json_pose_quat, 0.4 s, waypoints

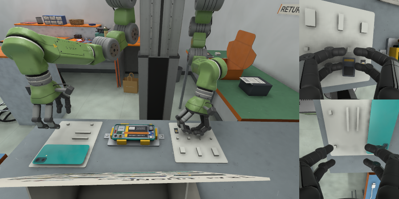R 476 -393 84, 0 0 -100, 100 0 0, 64, tips 18 -40 142, 18 40 142, -18 40 142, -18 -40 142. L 479 98 21, 36 -23 -90, 3 -96 26, 12, tips 18 15 128, 18 -13 127, -18 -20 130, -18 19 130. Base. Camera 861 -71 440, -82 2 -57, 0 100 3
{"right": {"position": [0.476, -0.393, 0.084], "rotation": [0.000, -0.706, -0.708, -0.001], "gripper": 0.064, "thumb": [0.018, -0.040, 0.142], "index": [0.018, 0.040, 0.142], "middle": [-0.018, 0.040, 0.142], "ring": [-0.018, -0.040, 0.142]}, "left": {"position": [0.479, 0.098, 0.021], "rotation": [0.127, 0.975, 0.037, 0.178], "gripper": 0.012, "thumb": [0.018, 0.015, 0.128], "index": [0.018, -0.013, 0.127], "middle": [-0.018, -0.020, 0.130], "ring": [-0.018, 0.019, 0.130]}, "base": [0.000, 0.000, 0.000]}

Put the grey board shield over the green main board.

{"right": {"position": [0.476, -0.393, 0.083], "ring": [-0.018, -0.041, 0.142]}, "left": {"position": [0.479, 0.098, 0.030], "rotation": [0.028, 0.984, 0.020, 0.175], "thumb": [0.018, 0.016, 0.129], "index": [0.018, -0.014, 0.127], "middle": [-0.018, -0.013, 0.127], "ring": [-0.018, 0.013, 0.127]}}
